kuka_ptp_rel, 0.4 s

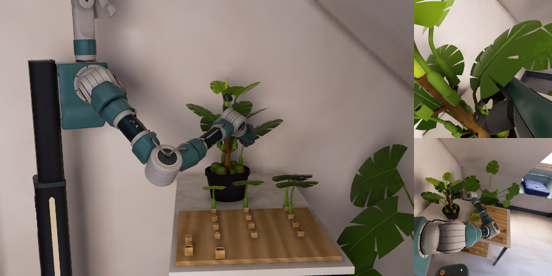R joints 29 40 -25 101 78 -52 39, 571 -73 233, -7 84 -54, 100 7 -2, 1, tips 18 35 124, 18 57 125, 7 45 63, -10 43 56, -22 42 51. Torso joints 738. Base. Camera -196 -1810 594, 35 92 -19, 93 -35 -2

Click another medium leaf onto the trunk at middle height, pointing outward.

PTP_REL {A1 0.67, A2 0.29, A3 0.18, A4 0.61, A5 -0.04, A6 -0.67, A7 1.02}
GRIP(0.0)
